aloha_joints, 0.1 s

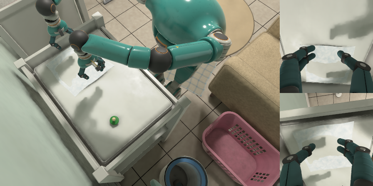R joints 127 77 -89 85 109 -94 -141, 555 -305 1002, 0 0 -100, -100 6 0, 57, tips 0 -38 146, 12 36 147, -12 36 147. L joints 138 23 -90 56 -64 92 62, 547 -76 1005, 0 1 -100, 100 3 0, 58, tips 0 38 145, 12 -37 146, -12 -37 147. Torso joints 393. Camera 686 422 1837, -26 -30 -92, -76 65 0
[2.408, 0.408, -1.579, 0.974, -1.110, 1.603, 1.084, 0.46, 0.000, 0.038, 0.145, 0.012, -0.037, 0.146, -0.012, -0.037, 0.147, 2.221, 1.348, -1.547, 1.487, 1.898, -1.645, -2.465, 0.45, 0.000, -0.038, 0.146, 0.012, 0.036, 0.147, -0.012, 0.036, 0.147, 0.393]

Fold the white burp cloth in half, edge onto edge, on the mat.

[2.395, 0.295, -1.579, 0.826, -1.114, 1.601, 1.075, 0.46, 0.000, 0.038, 0.145, 0.012, -0.037, 0.146, -0.012, -0.037, 0.146, 2.193, 1.343, -1.541, 1.462, 1.875, -1.631, -2.586, 0.46, 0.000, -0.039, 0.146, 0.012, 0.037, 0.147, -0.012, 0.037, 0.147, 0.393]
